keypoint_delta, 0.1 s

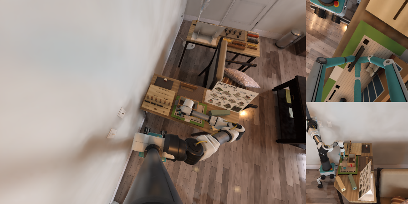R 312 1156 294, 0 100 -6, 33 5 94, 3, tips 0 -11 198, 4 5 197, -5 5 197. Base. Camera 1212, -1 93 36, 100 1 0

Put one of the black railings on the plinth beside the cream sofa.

R500500502499501495502501503t500515495i486489493m513490494 B500500500
